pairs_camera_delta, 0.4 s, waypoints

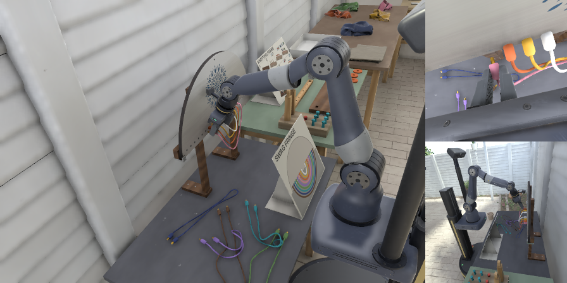R 5 -40 1274, -29 64 71, 50 -54 68, 13. Base. Camera 1040, -10 -81 -57

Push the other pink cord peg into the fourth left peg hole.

position x=-7 y=-3 z=+4 grip=-13 | base forward=+0 left=+0 turn_left=+0.0
